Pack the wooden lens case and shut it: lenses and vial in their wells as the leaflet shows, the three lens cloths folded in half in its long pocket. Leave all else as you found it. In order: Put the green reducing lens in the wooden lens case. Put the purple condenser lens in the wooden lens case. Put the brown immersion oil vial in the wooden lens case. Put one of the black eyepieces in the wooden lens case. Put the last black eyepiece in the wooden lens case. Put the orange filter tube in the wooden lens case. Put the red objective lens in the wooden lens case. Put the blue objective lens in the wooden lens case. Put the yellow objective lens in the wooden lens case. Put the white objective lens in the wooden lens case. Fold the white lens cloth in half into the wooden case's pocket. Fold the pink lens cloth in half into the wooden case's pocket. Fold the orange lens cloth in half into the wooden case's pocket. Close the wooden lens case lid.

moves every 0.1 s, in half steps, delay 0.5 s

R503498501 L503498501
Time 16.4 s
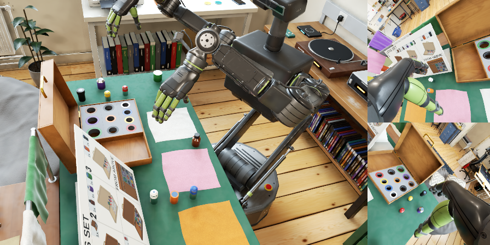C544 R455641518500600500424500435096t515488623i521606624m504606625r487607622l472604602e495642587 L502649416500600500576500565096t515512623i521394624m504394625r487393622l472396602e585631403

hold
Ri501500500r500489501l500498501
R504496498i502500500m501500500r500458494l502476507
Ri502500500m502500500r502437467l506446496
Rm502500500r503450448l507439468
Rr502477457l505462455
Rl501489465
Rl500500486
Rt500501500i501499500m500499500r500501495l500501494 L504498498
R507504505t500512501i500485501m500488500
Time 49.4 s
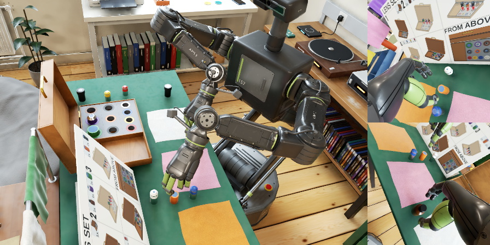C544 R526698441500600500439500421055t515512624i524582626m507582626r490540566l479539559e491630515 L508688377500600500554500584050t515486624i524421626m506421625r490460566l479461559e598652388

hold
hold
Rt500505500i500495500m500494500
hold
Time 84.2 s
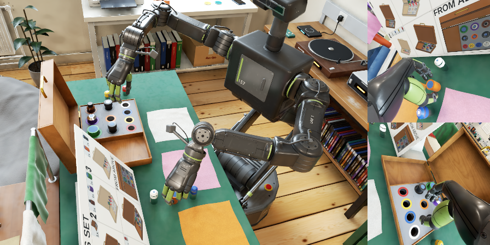C544 R455683471500600500451500413043t515518625i523576625m506576625r490540566l478539559e484643566 L508705378500600500554500584035t515479624i524430626m506429625r490460566l479461559e599660387

Lt500495500i500506500m500505500
Lt500496499i499503499m500502499
Lt500491498i499504498m500504498r500500498l500500499
Lt501485496i498506497m500506497r500500497l500500497
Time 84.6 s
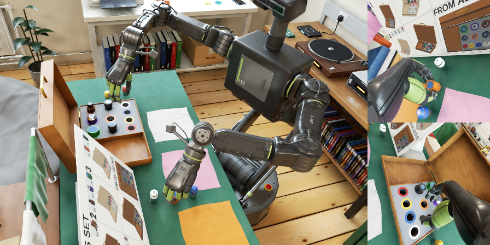C544 R455683471500600500451500413043t515518625i523576625m506576625r490540566l478539559e484643566 L508705378500600500554500584024t515475624i524437626m506435626r490460566l479461559e599660387

Ll501500497
Lt502484496i499508498m500508497r500500497
Lr500500497l501499498
Ll500500498
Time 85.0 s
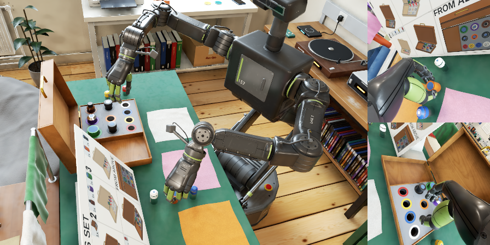C544 R455683471500600500451500413043t515518625i523576625m506576625r490540566l478539559e484643566 L508705378500600500554500584021t515474625i524440626m506437626r490460566l479461559e599660387

Lr500500497l500500498
L503490501l500500498
L503476501r500499497l500499498
L503456501
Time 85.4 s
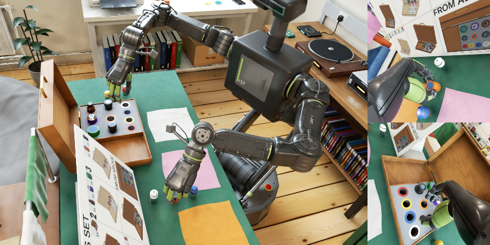C544 R455683471500600500451500413043t515518625i523576625m506576625r490540566l478539559e485643566 L508705378500600500554500584019t515473624i524440626m506437625r490460562l479460556e599660387

L502438499
L500424504500504500500r500499498l500499498
L497418511500512500500
L490426528500518500500
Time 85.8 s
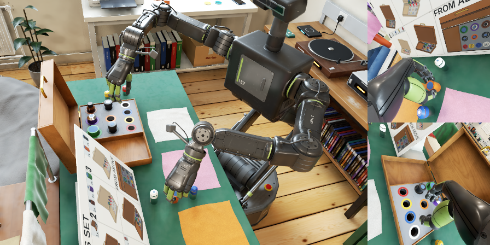C544 R455683471500600500451500413043t515518625i523576625m506576625r490540566l478539559e485643566 L508703378500600500554500584019t515473624i524440626m507437625r490460559l479460553e599659388

L482448551500522500500r499498499
L477472570500524500500
L474488576500524500500
L471496580500522500500
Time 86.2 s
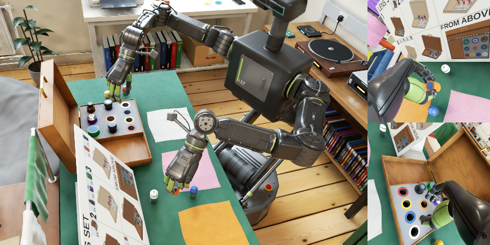C544 R455683471500600500451500413043t515518625i523576625m506576625r490540566l478539559e485643566 L508688379500600500558500582019t515473624i524440626m507437625r490459557l478459551e598652388

L471498580500522500500
L473496579500524500500
L473496579501524502500
L474498574501520502500
